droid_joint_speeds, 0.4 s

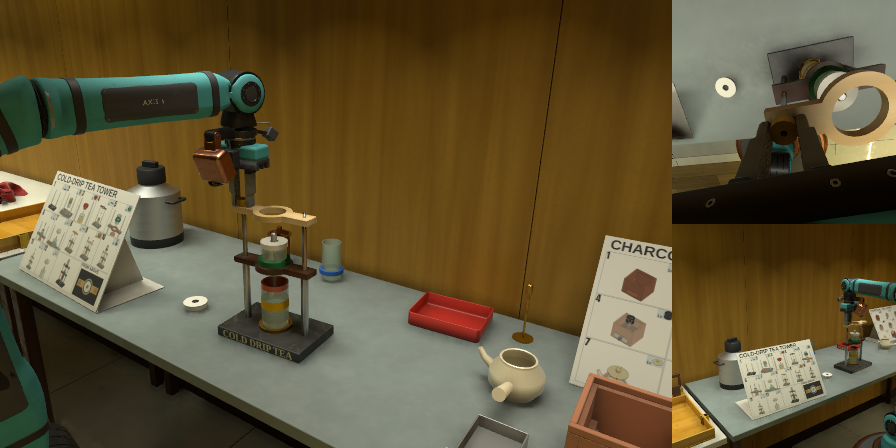R joints 23 -13 101 0 91 163, 482 -182 304, 0 0 -100, -10 -99 0, 26. Base. Camera -437 -763 610, 88 35 -32, 37 -93 1

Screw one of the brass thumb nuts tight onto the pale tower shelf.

[0.00, 0.00, 0.00, 0.00, 0.00, 0.00, 1.00, 0.000, 0.000, 0.000]
